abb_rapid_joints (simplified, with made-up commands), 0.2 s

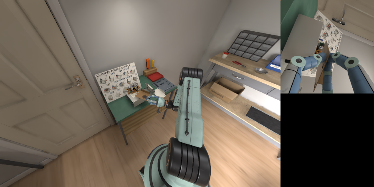R joints 52 67 106 -90 -92 14, 442 -198 116, 79 61 -2, 11 -11 99, 0, tips 0 -10 146, 5 1 145, -5 3 145. Torso joints 317. Base. Camera 34 165 769, 56 -39 -73, -57 -82 0
MoveAbsJ [52.5,66.6,105.8,-89.5,-92.3,13.6], v10, fine, tool0;
g_MoveTo 0.0;
Set_thumb [0.0,-9.9,145.5];
Set_index [5.1,1.3,145.0];
Set_middle [-5.1,3.5,145.3];
Set_torso [316.9];
Set_base [0.0,0.0,0.0];

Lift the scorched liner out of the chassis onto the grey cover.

MoveAbsJ [48.8,68.4,97.6,-95.6,-93.0,18.7], v200, fine, tool0;
g_MoveTo 6.1;
Set_thumb [0.0,2.9,137.2];
Set_index [-12.9,-7.6,131.9];
Set_middle [12.5,-6.7,132.3];
Set_base [0.0,-0.1,0.0];
